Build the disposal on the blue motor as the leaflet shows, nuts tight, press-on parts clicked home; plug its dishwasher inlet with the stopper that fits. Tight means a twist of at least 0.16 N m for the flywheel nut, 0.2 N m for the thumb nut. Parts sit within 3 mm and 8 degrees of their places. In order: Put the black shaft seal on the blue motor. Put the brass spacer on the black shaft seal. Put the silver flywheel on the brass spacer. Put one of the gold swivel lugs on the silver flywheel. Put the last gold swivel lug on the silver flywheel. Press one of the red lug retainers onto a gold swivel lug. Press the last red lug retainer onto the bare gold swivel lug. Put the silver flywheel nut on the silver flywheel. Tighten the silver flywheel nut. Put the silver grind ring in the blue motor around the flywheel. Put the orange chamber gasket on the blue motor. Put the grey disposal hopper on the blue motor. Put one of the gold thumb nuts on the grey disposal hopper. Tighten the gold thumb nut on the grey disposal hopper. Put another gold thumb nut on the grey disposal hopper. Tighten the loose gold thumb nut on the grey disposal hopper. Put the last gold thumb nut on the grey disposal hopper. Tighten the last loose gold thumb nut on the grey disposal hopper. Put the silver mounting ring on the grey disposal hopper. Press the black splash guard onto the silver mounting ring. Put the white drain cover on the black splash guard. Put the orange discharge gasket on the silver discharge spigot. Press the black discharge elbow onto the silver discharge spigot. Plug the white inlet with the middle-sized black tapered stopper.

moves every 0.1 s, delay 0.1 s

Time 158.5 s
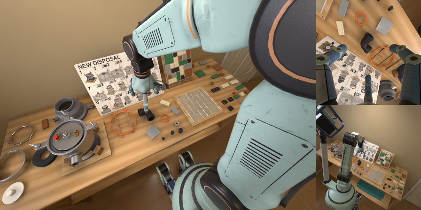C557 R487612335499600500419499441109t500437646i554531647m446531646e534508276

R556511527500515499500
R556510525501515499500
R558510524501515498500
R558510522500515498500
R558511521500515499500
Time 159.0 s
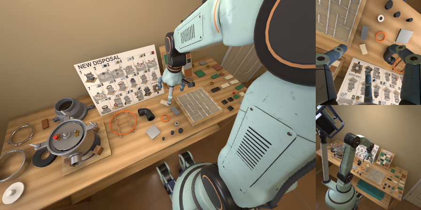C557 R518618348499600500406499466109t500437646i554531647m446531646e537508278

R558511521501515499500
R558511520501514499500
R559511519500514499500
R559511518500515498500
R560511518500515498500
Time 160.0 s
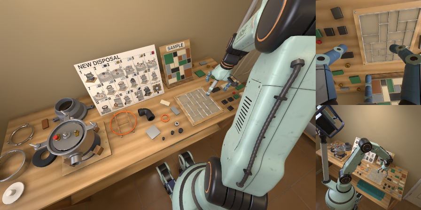C557 R581629367499600500402499521109t500437646i554531647m446531646e552517300

R560513516500515499500
R560514516501515499500
R559514516501514499500
R558515516500514499500
R550519514500513499500
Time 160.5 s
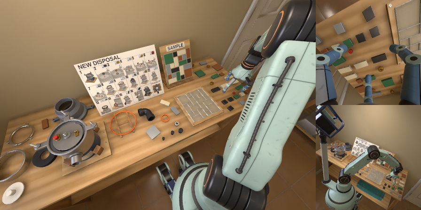C557 R612636375499600500412499547109t500437646i554531647m446531646e569529312

R539522512501510499500
R521516507501505499500
R507506503
hold
hold
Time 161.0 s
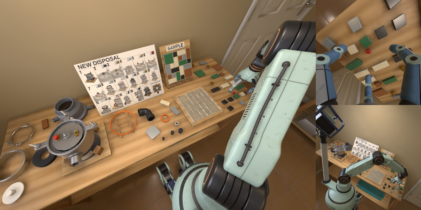C557 R626643379500600500418500557109t500437646i554531647m446531646e580540318

R488503507502497504500
R476505514505495508500
R471506517506494509500
R473505516506494509500
R484503509504496506500
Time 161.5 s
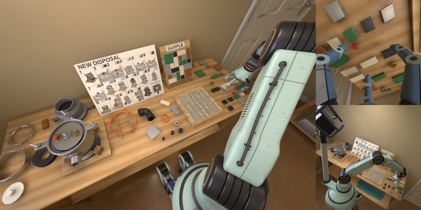C557 R616645385489599506415487551109t500437646i554531647m446531646e579540319

R495501503
hold
hold
R500502500
R500504500
R500505500
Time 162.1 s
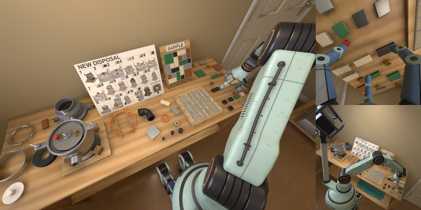C557 R613646387485599508414483548109t500437646i554531647m446531646e579541320

R500505500
R499505500
R499505501
R500505501
R501505500
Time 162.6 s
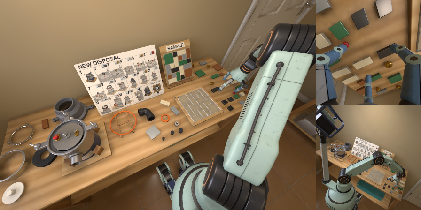C557 R613649387485599508414483548109t500437646i554531647m446531646e579542321

R500505500
R500506500500500501500
R500500500500500501500
hold
hold
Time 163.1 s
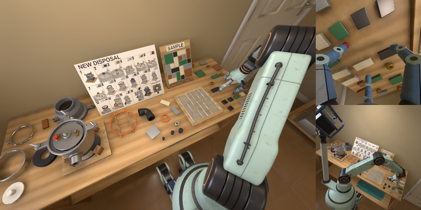C557 R613650387485599508414483549109t500437646i554531647m446531646e580543322

hold
hold
hold
R499500500
R497500500
R494501500
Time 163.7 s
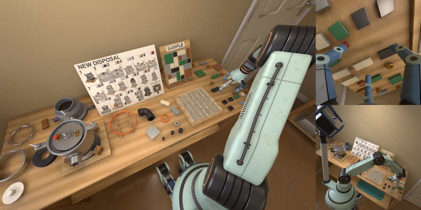C557 R613650387485598508414483548109t500437646i554531647m446531646e579543321

R492501500
R491501500
R491500500t500501501
R491500500
R492500501
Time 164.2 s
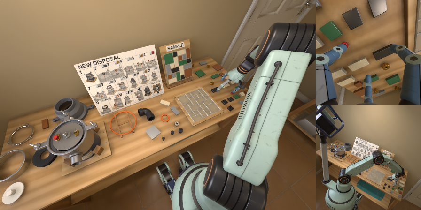C557 R609650387485599508414483548110t500436646i554531647m446531646e577542321

R492500501
R492500500
R492500500
R492500500t500501500
R492500500
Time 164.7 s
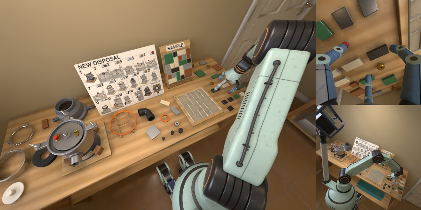C557 R605649387485599508414483548109t500437647i554531647m446531646e575540321

R492500501
R492500501
R495500500
hold
hold
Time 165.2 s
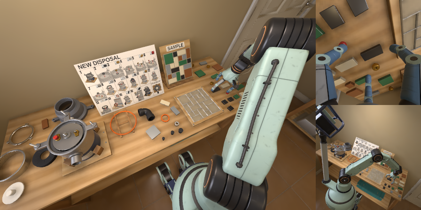C557 R601649387485598508414483548109t500437647i554531647m446531646e573539321

R501494500500499500500t500505499i496498500m505498500
R501489499501498500500t500512499i490494500m511494500
R504490497501494498500t500511500i489494500m511494500
R508495496500490496500t500508500i490494500m511494500
R510500495499487495500t500504500i490494497m511494496
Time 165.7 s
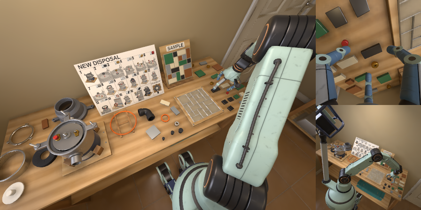C557 R602646386486599509412483544091t500447646i547527647m454527646e572537319

R511502493499486495500t500503500i490494494m510494493
R512503493499485495500t500505500i490494491m511493489
R513502493499485495500t500511493i488493488m511493489
R512502493499485495500t500512492i490494492m510494493
R512502493498485495500t500512489i490495495m509495497
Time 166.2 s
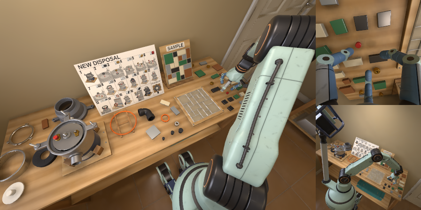C557 R608647383492600504402492520060t500455645i531517638m471517636e573537319

R512503493498485495500t500512491i492496498
R511503493498485495500t500509494i495497499m505497499
R507501496499491497500t500506498i497498500
R502500499t500504499
Rt500504500
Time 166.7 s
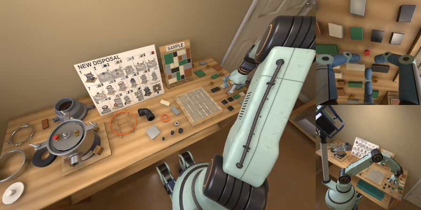C557 R614648379500600501400500495033t500472633i520512632m480511632e574538319

Rt500505500
R500501500
R500509499t500502500
R500516499499499499500
R500518499
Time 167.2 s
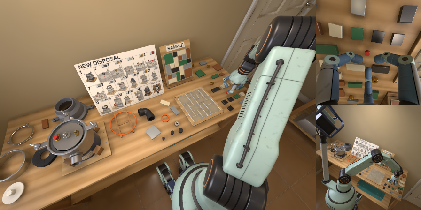C557 R614649379500600501400500495028t500478633i519511633m481511632e574538319

R500515499
R500508500
hold
hold
hold
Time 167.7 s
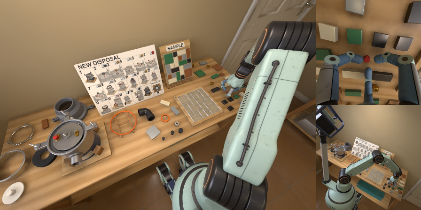C557 R614655379501600500400501494028t500478633i519511633m481511632e575541322

R500501499
R500503499
R500504500
R500505500
R500505500
R500505500500500501500
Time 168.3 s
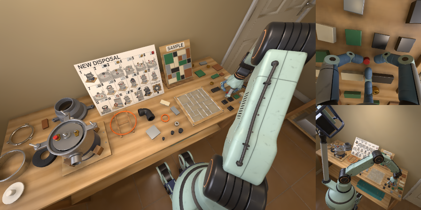C557 R614657379501600500400500494028t500478633i519511633m481511632e575542322

R500504500
R501504500
R500504499
R500500500
hold
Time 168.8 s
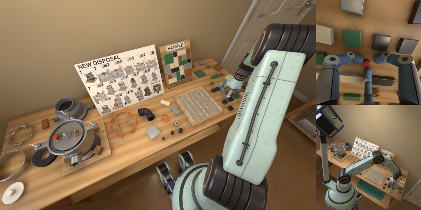C557 R614659379500600500400500494027t500478632i519511632m481511632e576543323

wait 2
R500500500
hold
Rt500504500i496497500m504498500
hold
R500501500t500504500i496497500
Rt500504500i495498500m504498500
R500502500i496498500m504498500
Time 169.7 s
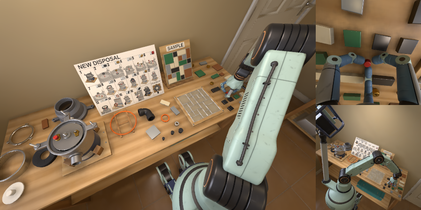C557 R614659379500600500400500494019t500482632i515508632m485509632e576543323

Rt500504500i496498500
R500501500t500504500i496498500m504498500
Rt500500499i499499499m501499499
Rt500501498i496498497m504497497
hold
Rt500503498i495498497m505497497
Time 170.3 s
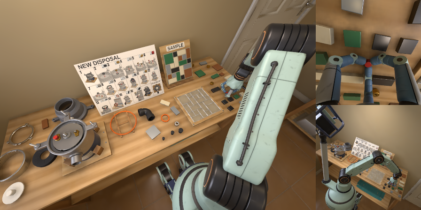C557 R614659379500600500400500494013t500485632i512507632m487507632e576543323

Rt500503499i496498498
hold
Rm504498498
hold
R499498500
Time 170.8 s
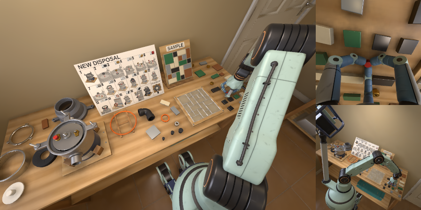C557 R614659379500600500400500494012t500485632i511506632m488507632e576543323

R498493499
R491487496500499500500
R476483489500497500500
R462480483500495500500
R453478479500494500500
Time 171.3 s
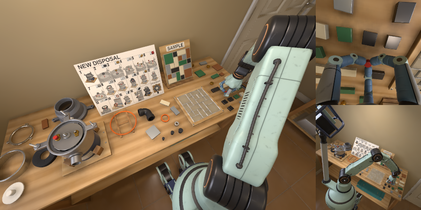C557 R607653376500600500400500491012t500485632i511506632m488507632e572538320

R449476477500494500500
R448476476500494500500
R448477476499493500500
R448477476499493501500
R448477477499493501500
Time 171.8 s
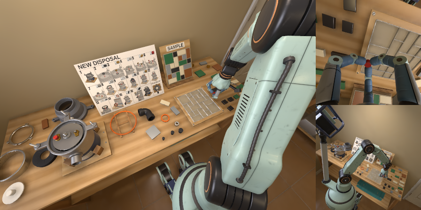C557 R580641363501600501402501479012t500485632i511506632m488507632e555521305

R447477476499494501500
R447478476499494501500
R447479476499493501500
R446481475499493501500
R446483475499494501500
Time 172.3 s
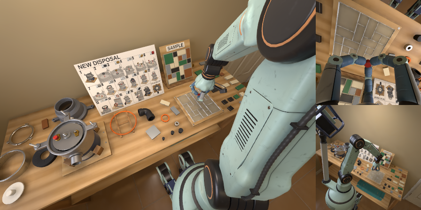C557 R551629350501600501406501467012t500485632i511506632m488507632e543510286

R453486479499494501500
R474492489
hold
R500500501
hold
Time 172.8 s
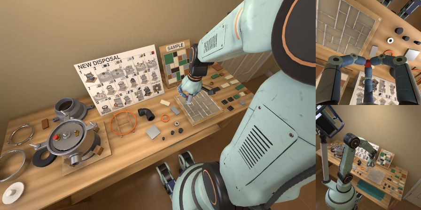C557 R536624343500600500408500461012t500485632i511506632m488507632e540507275

hold
B500503500
B500507500
B500512500
B500516500
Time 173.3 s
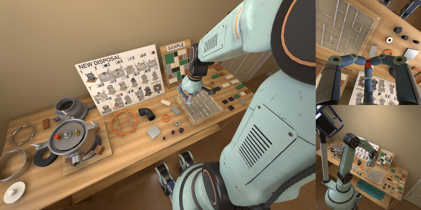C557 R536624343500600500408500461012t500485632i511506632m488507632e540507276

B500519500
B500523500
B500526500
Ri497497498m504497497 B500529500
B500532500
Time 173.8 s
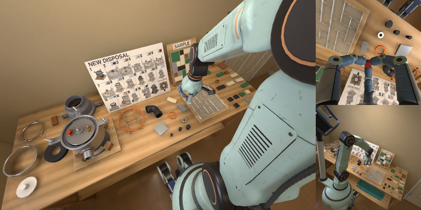C557 R536624343500600500408500461012t500485632i511506632m488507632e541507276

B500534500
B500536500
B500537500
B500537500
B500538500
